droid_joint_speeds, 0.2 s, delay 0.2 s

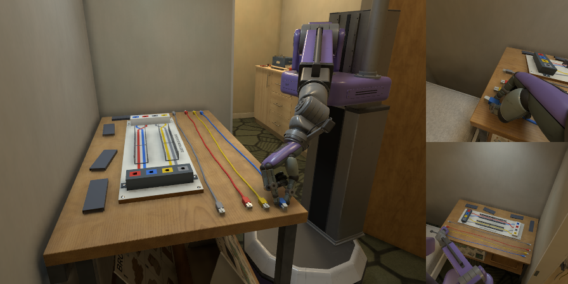R joints -47 72 68 -35 -34 94, 539 469 3, 12 49 -86, 97 -23 0, 0, tips 16 41 122, 16 64 122, 6 34 80, -8 29 68, -17 31 59. Torso joints 689. Base. Camera 912 916 349, -38 -86 -35, -91 41 0

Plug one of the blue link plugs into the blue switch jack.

[0.17, 0.28, -0.047, 0.34, -0.21, -0.57, 1.00, 0.000, 0.005, -0.003, 0.002, -0.005, -0.002, -0.001, 0.000, -0.006, 0.000, -0.001, -0.005, 0.002, 0.000, -0.005, 0.000, 0.000, 0.000, 0.00]
